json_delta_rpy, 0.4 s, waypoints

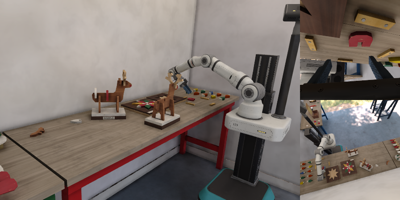R -115 -551 77, -19 69 -70, -94 -34 -7, 83. Base. Camera 1564 370 490, -75 -61 -26, -64 77 5

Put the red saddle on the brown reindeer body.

{"arm": {"position": {"x": -27.3, "y": -7.0, "z": -10.4}, "rotation": {"roll": 0.8, "pitch": 5.1, "yaw": -1.5}}, "base": {"forward": -0.1, "left": 0.0, "turn_left": 0.0}}
